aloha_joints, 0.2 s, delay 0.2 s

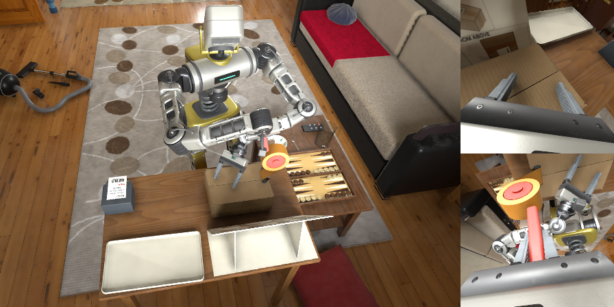R joints 88 21 -62 82 114 -104 88, 413 -19 381, -35 39 -85, -37 -89 -25, 22. L joints 65 14 -102 108 22 -48 56, 364 -143 120, 37 -65 -66, -87 -49 0, 80. Torso joints 444. Base. Camera 1025 -552 1215, -54 35 -76, 50 86 4
[1.128, 0.244, -1.773, 1.887, 0.385, -0.833, 0.981, 0.73, 1.528, 0.363, -1.089, 1.424, 1.997, -1.814, 1.543, 0.20, 0.444, 0.000, 0.000, 0.000]

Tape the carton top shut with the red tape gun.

[1.125, 0.236, -1.783, 1.870, 0.398, -0.838, 0.977, 0.73, 1.554, -0.022, -1.199, 0.924, 1.905, -1.856, 1.375, 0.10, 0.443, 0.000, 0.000, 0.000]
